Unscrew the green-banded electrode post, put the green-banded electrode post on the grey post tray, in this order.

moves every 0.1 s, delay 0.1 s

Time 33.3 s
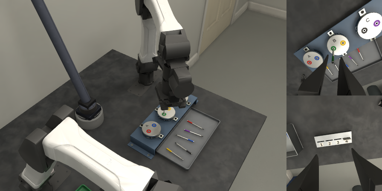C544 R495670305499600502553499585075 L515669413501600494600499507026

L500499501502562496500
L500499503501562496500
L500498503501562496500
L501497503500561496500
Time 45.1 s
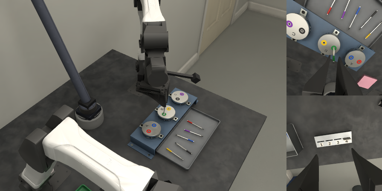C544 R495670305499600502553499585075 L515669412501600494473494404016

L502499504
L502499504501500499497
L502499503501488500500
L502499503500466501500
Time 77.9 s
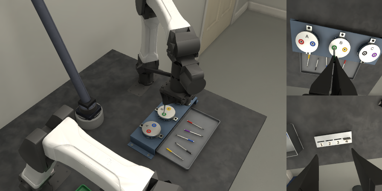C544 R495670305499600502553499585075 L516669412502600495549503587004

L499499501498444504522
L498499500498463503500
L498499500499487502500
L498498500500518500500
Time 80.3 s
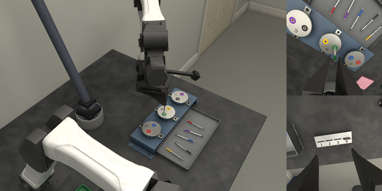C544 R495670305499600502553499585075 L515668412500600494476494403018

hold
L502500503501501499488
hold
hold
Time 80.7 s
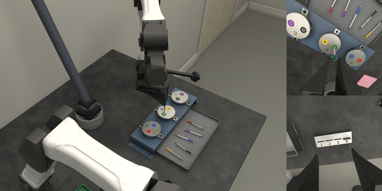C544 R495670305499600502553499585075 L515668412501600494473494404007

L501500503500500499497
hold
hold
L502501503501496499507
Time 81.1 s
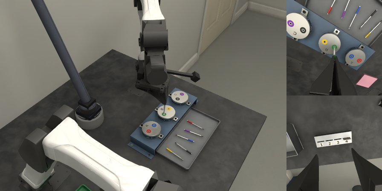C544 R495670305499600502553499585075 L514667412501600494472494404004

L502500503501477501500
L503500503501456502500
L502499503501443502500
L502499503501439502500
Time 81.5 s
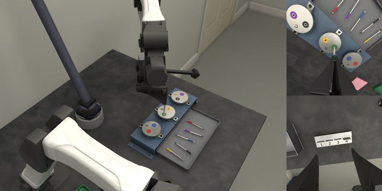C544 R495670305499600502553499585075 L514668412500600493499493400004

L502498503501439502500
L502498503501440503500
L502497503501440503500
L502496503501440503500
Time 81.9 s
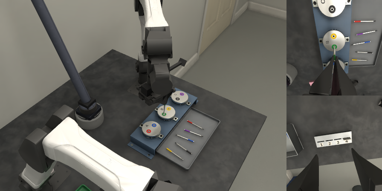C544 R495670305499600502553499585075 L515668412500600493572495431004

L502496502501439503500
L501495502501440503500
L501495502501440503500
L500494502500440503500
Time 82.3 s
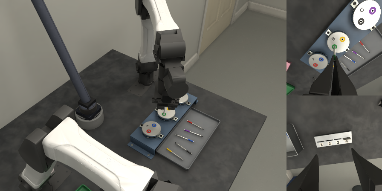C544 R495670305499600502553499585075 L515668412501600493600499505004

L500494502500440504500
L499494502500439504500
L499493502499439504500
L498493501498440503500
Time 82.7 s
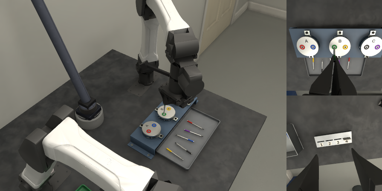C544 R495670305499600502553499585075 L516668412502600496565502576004

L498493500497441503500
L498493500496440503500
L498493500496440504500
L498493500497444504500
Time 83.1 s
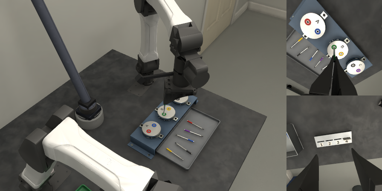C544 R495670305499600502553499585075 L516668412503600496490504599004

L497491499497463503500
L498489499497484502500
L497492500
hold
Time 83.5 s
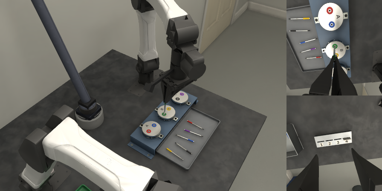C544 R495670305499600502553499585075 L516666412503600495441505581004

hold
hold
L505490498499505501500
L512486498499511500500
L524486498500518499500
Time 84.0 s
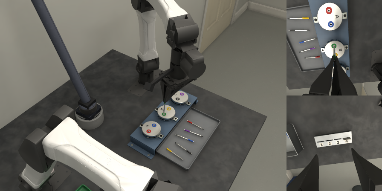C544 R495670305499600502553499585075 L517665413502600496443505582004

L533490499502524499500
L539494498503527497500
L539496499503528493500
L538499501503527488500
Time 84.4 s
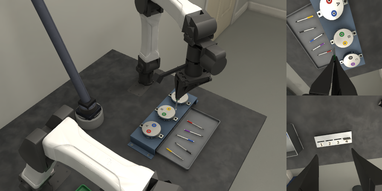C544 R495670305499600502553499585075 L529661412504600496470505595004

L538502502503527485500
L539506501502528483500
L539510502500528481500
L536519504498528481500
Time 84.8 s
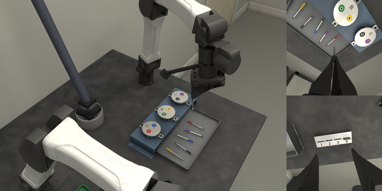C544 R495670305499600502553499585075 L542661413520598495508504600004

L530526508498527482500
L520527508496524483500
L511525507495520485500
L505521506495515489500
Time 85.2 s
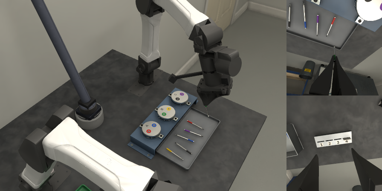C544 R495670305499600502553499585075 L553671414537591481544501590004

L503516504496510492500
L501509502497506496500
hold
hold
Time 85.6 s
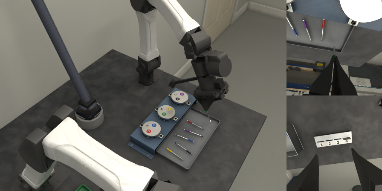C544 R495670305499600502553499585075 L554678416544585472556499583004

hold
L500504498498500499500
L499509497498500500500
L494512501500500504500
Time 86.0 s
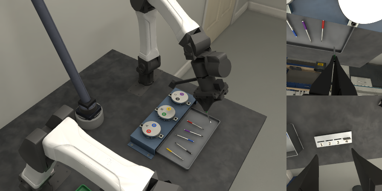C544 R495670305499600502553499585075 L554679416544585471557499582004

L490512505503500508500
L488513506507500511500
L489513507508500513500
L488514508510499515500
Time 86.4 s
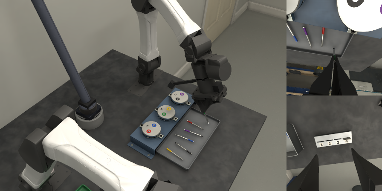C544 R495670305499600502553499585075 L553682417538589474557500582004

L486517510510499516500
L485518510511500516500
L486519510510500515500
L488518509510500515500
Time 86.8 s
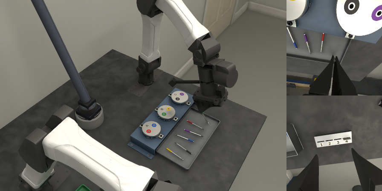C544 R495670305499600502553499585075 L550685418525595483557500582005

L489517507509500514500
L490518506508500513500
L491519506507500511500
L493518505505500509500
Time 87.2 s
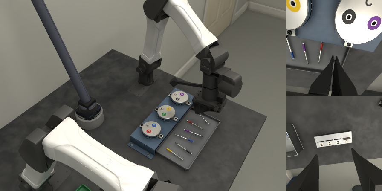C544 R495670305499600502553499585075 L547689420512599492556500583005

L495515503503500506500
L497511502
hold
hold
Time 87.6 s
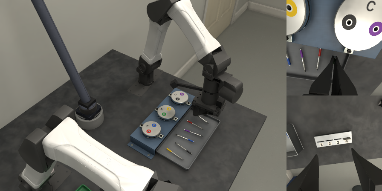C544 R495670305499600502553499585075 L546692421507600495556500583004

L498512501
L498516501501501502512
L498512501
L499504500
L499499500
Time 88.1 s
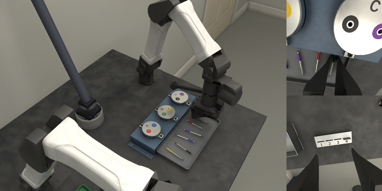C544 R495670305499600502553499585075 L546695422507600496556500583016

L500496500500500502506
L500488499
L501478497499501501528
L501464497
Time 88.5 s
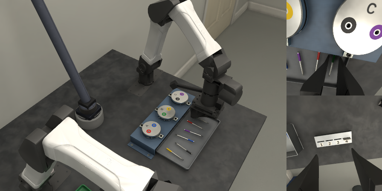C544 R495670305499600502553499585075 L546693422505600497556500583022

L501452498498500499531
L501450497
L501458498
L500474499
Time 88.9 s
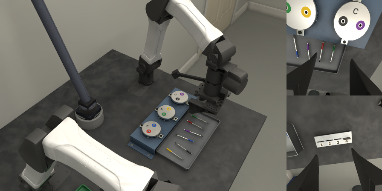C544 R495670305499600502553499585075 L546679422505600497556500583075

hold
L499493499
hold
hold
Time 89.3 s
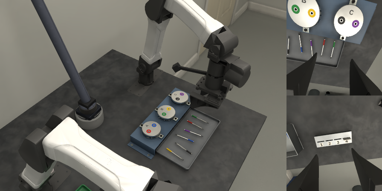C544 R495670305499600502553499585075 L546674422505600497556500583075

hold
L500494499
hold
hold
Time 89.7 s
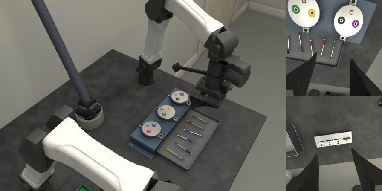C544 R495670305499600502553499585075 L546674422505600497556500583075

hold
hold
hold
hold
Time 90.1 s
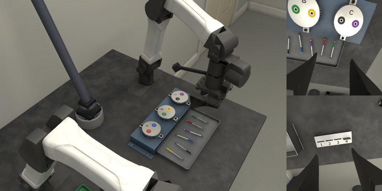C544 R495670305499600502553499585075 L546674422505600497556500583075

done
